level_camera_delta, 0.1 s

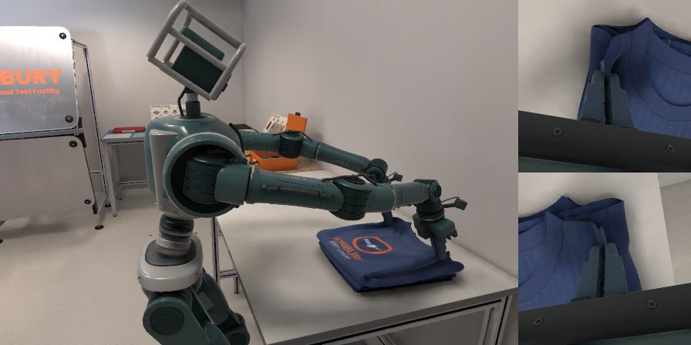R 520 497 851, 35 93 4, 25 -6 -97, 4. L 452 495 1071, 33 93 15, 27 5 -96, 4. Base. Camera 581, 0 28 96, 100 1 0

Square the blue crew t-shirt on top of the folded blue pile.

R502501501501500497501 L503502500500500499496 B500500500
